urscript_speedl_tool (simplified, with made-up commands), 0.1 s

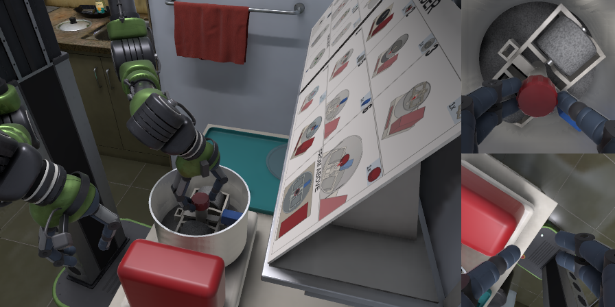R -238 474 331, 0 100 0, -91 0 -40, 35, tips 0 -27 145, 12 25 146, -12 25 146. L -64 544 509, -1 100 0, 90 1 43, 34, tips 0 26 146, 12 -25 147, -12 -25 147. Base. Camera 1556, 0 63 77, 100 0 0

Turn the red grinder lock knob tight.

right: speedl(in_tool([-0.004, -0.001, -0.002, 0.00, 0.00, 0.00]), a=5)
right: rq_move(184)
right: set_thumb([0.000, 0.000, 0.000])
right: set_index([0.000, 0.000, 0.000])
right: set_middle([0.000, 0.000, 0.000])
left: speedl(in_tool([0.007, 0.001, -0.003, 0.01, -0.03, 2.04]), a=5)
left: rq_move(222)
left: set_thumb([0.000, -0.059, -0.025])
left: set_index([0.000, 0.044, -0.011])
left: set_middle([0.000, 0.041, -0.011])
set_base([0.000, 0.000, 0.00])
